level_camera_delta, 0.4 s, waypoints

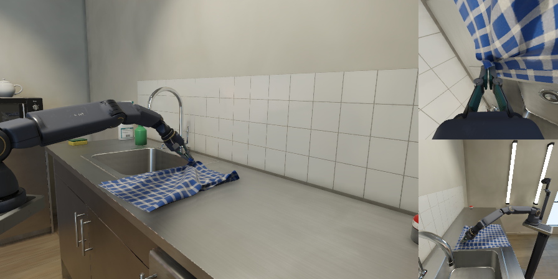R -83 289 1210, 58 75 31, -75 65 -16, 2. Camera 1247, 0 17 99, 100 -2 0

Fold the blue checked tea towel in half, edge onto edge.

R495448497502498507498
